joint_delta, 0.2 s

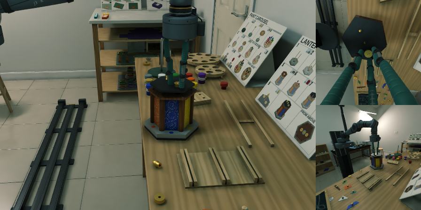R joints -7 -5 67 32 -29 96 27, 719 132 1008, 1 0 -100, 69 72 1, 32. Torso joints 850. Base. Camera 569 -766 1360, 9 90 -43, 100 -10 0

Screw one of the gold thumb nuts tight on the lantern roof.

R511486506487497510221500 B500500500
